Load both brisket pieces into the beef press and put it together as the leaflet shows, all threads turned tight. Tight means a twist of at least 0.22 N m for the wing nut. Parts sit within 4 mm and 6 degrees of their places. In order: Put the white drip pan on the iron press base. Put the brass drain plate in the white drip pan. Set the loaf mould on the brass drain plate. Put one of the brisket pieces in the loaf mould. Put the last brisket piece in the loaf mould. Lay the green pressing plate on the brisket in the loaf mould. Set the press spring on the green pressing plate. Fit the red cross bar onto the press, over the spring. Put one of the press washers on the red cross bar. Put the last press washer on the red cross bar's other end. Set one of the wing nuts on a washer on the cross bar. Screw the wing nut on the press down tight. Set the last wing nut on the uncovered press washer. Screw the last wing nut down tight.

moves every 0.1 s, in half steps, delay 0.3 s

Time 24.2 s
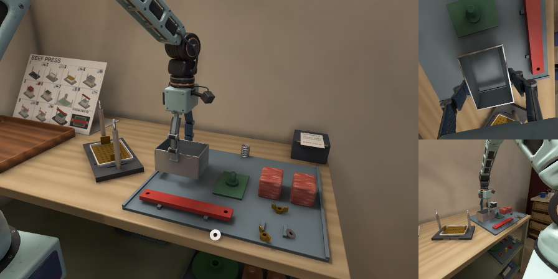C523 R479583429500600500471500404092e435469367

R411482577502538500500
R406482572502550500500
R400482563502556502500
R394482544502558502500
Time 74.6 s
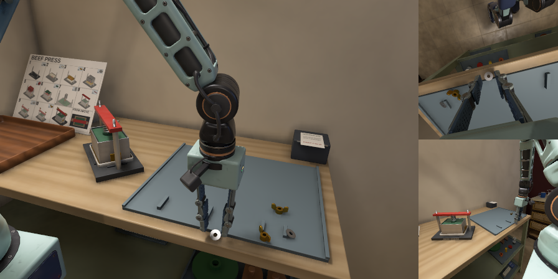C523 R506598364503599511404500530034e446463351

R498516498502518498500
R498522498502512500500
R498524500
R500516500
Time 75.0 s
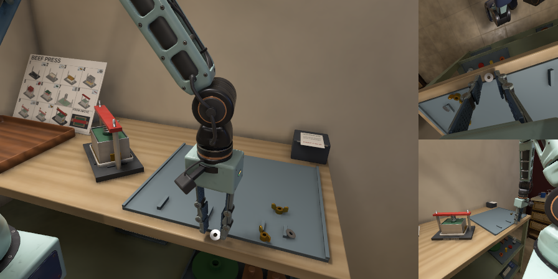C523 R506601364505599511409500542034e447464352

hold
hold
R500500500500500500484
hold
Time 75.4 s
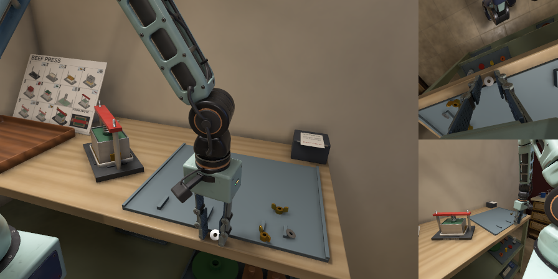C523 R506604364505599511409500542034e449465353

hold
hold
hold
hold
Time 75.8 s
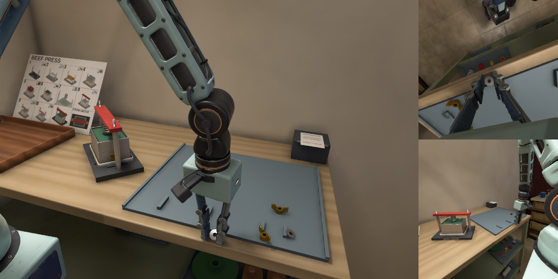C523 R506604364505599511409500542021e449465353

R496482503
R490462510498498500500
R469448530494490503500
R449444552491480504500
R433442569483466505500e426484507
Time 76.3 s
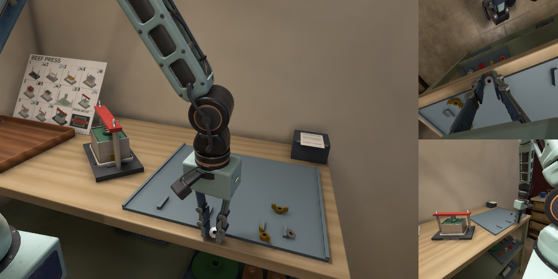C523 R504599365505599510409500541021e445463352

R422444575477456506500e432492515
R417446578472448505500
R416448574470446503500
R416446572470442501500
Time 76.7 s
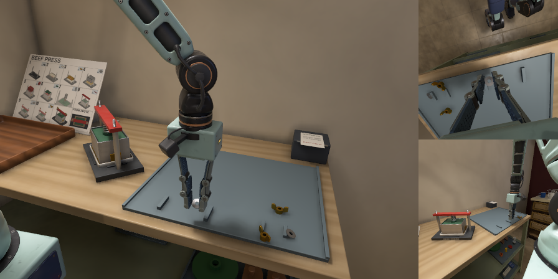C523 R491588378501600500402501520021e430459352

R416446574469442500500
R418446572473448497500
R418448572477452494500
R414448575482460493500
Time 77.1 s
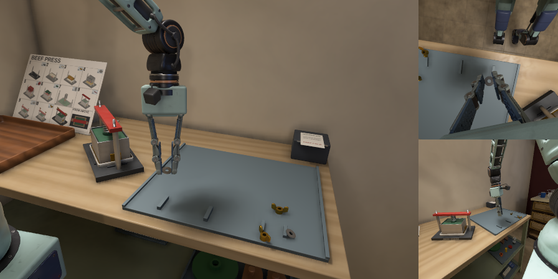C523 R473576394506598478403500477021e419459355

R415448579487472494500e456518526
R415452581492486499500
R415458581
R420470576500500502500
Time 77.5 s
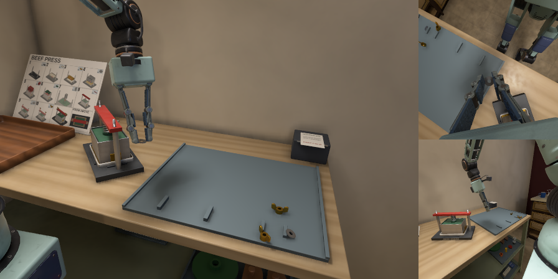C523 R453562412519593468414500449021e410462359

R429482570
R447498554
R466510535
R485510517
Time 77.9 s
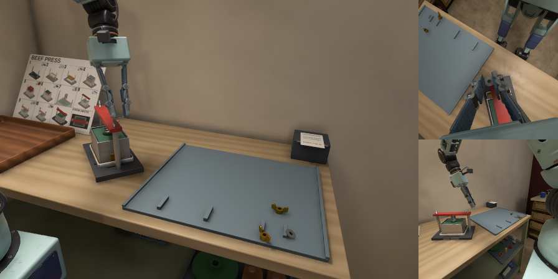C523 R438556426519593468414500449021e404467367

hold
hold
hold
hold
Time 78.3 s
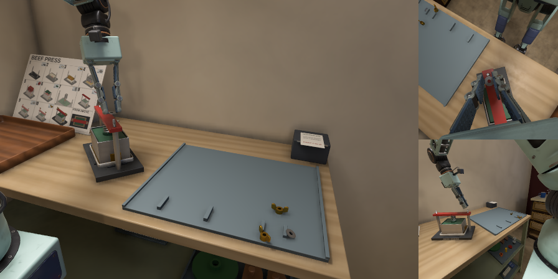C523 R433558431519593468414499449021e403470370

R504506491503500495500
R509510482509500492500
R509510480509500494500
R507510484508500497500
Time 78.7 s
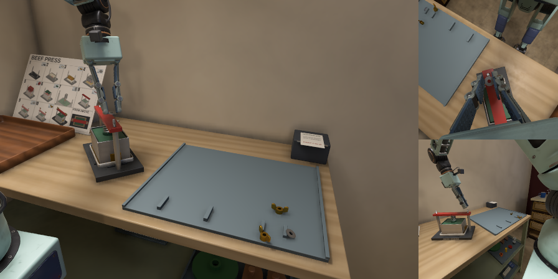C523 R434558430520593468414501449021e403470369

R503512493
R500512498500500498500
R500508502
R500504502
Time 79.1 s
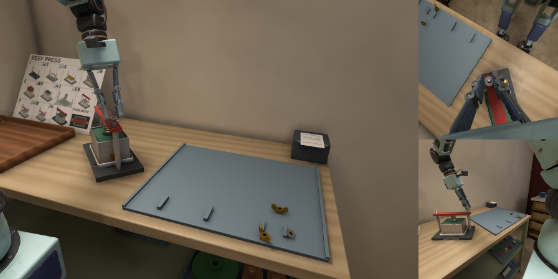C523 R435561427523594474414506449021e402466364

hold
hold
R500510498
R500518498
R500518500
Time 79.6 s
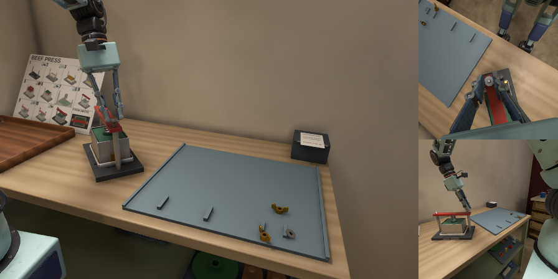C523 R435562427523593473414507449021e402467365

R500514502
hold
hold
R500502500
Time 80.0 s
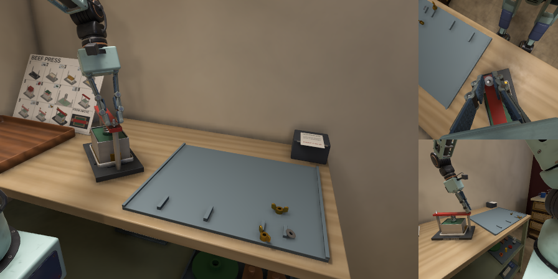C523 R435565427523593473414507449021e402468366

R500502500500500500510
hold
hold
hold
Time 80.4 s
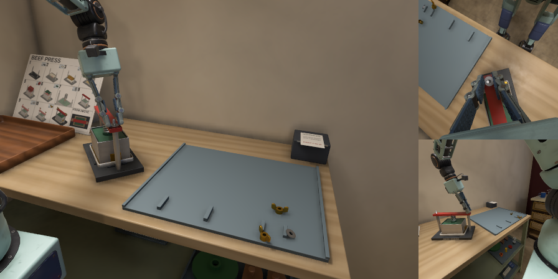C523 R435565427523594473414507449021e402467366

hold
hold
R500482500
R504462497e499490486
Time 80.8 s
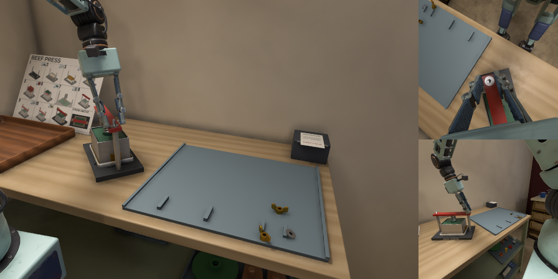C523 R435565427523594473414506449031e402468366

R524450487502506500500e509484480
R550456474502512502500e520482478
R582476459503528504500
R602498447505544503503
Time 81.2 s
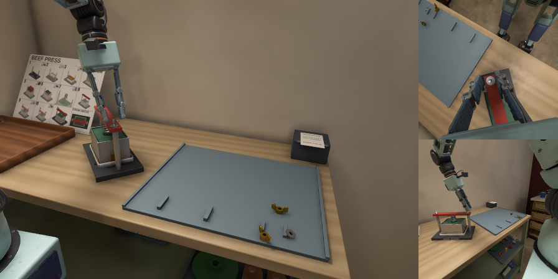C523 R437559426523594473414507450032e402465363

R612516443507556503500
R611528441509566502500
R604534444509570502500
R596534450510570500500
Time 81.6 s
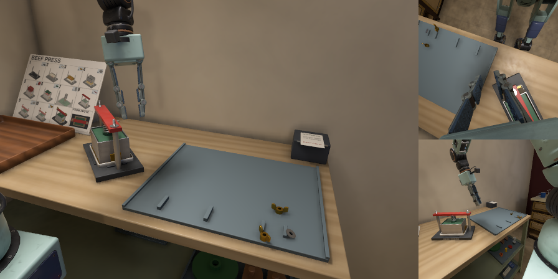C523 R458557416512595472403506478035e411463361

R589534453510570498500e539514521
R587536452510572498500e541518523
R581536457509570496500
R583536456509570494500
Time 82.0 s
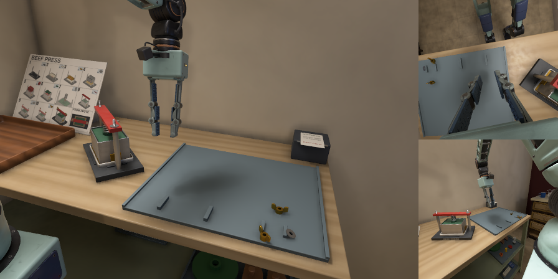C523 R479565404496597476406504532035e421466366

R585534456509570492500
R585534456509570492500
R587536453506570491500
R593536450506572489500e551532521
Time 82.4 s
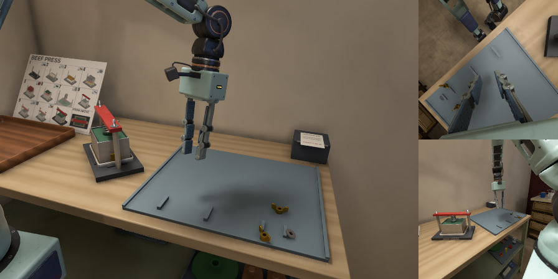C523 R498573395489599487436503577035e432470370

R598536449504570489500
R606536444504568489500
R609536441502562489500
R609536441502554489500
